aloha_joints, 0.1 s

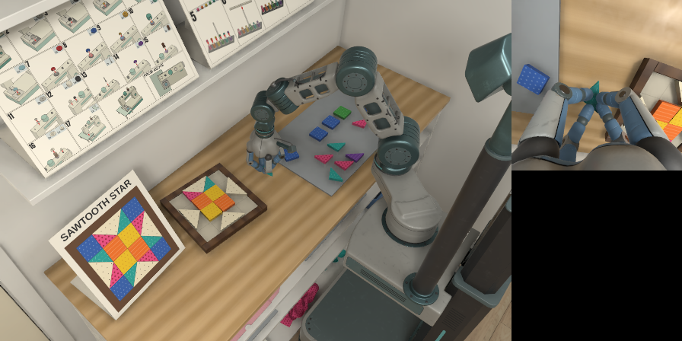R joints 37 -63 27 105 0 48 -29, 539 73 71, 0 0 -100, 57 82 0, 15, tips 0 -22 157, 12 0 157, 0 12 157, -20 0 157. Torso joints 531. Base. Camera -102 852 1229, 43 -49 -76, -76 -65 -1
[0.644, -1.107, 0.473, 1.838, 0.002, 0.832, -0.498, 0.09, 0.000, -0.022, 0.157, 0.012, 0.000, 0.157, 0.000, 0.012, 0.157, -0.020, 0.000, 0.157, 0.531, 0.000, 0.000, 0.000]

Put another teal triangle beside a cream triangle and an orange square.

[0.489, -1.042, 0.574, 1.664, 0.004, 0.905, -0.531, 0.00, 0.000, -0.021, 0.157, 0.009, 0.000, 0.155, 0.000, 0.007, 0.155, -0.017, 0.000, 0.156, 0.531, 0.000, 0.000, 0.000]
